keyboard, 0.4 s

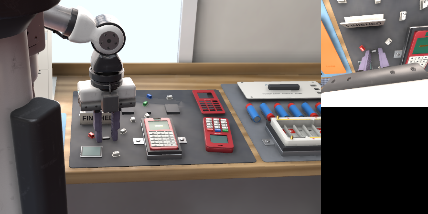R -86 541 899, 0 100 0, 96 0 29, 23. Base. Camera 554, 2 46 89, 100 -5 0

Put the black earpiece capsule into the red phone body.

> x11
